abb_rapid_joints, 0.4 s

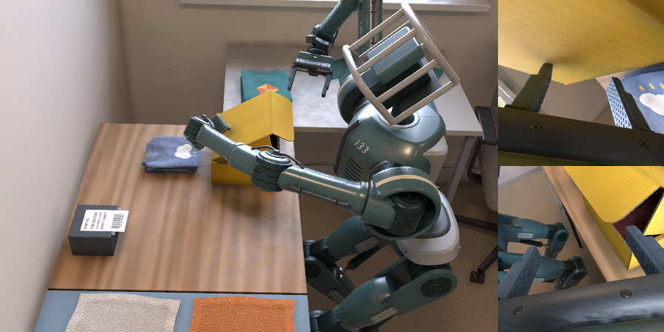R joints 0 146 -71 117 -156 -85 25, 205 -391 183, 27 85 -46, 95 -31 0, 100. L joints 96 -15 -115 43 -16 54 151, 484 -249 108, -23 -74 -64, 79 23 -56, 65. Torso joints 259. Base. Camera 432 1168 1220, -3 -75 -66, -100 1 3
T_ROB_R: MoveAbsJ [0.1,146.3,-70.6,117.2,-155.8,-84.8,25.0], vmax, fine, tool0;
T_ROB_R: g_MoveTo 99.8;
T_ROB_L: MoveAbsJ [96.4,-15.0,-114.5,42.9,-16.1,54.1,150.8], vmax, fine, tool0;
T_ROB_L: g_MoveTo 64.7;
Set_torso [258.9];
Set_base [0.0,0.0,0.0];

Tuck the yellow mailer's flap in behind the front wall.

T_ROB_L: MoveAbsJ [96.3,-15.1,-114.4,42.8,-16.0,54.5,150.9], vmax, fine, tool0;
Set_base [0.0,0.1,0.0];
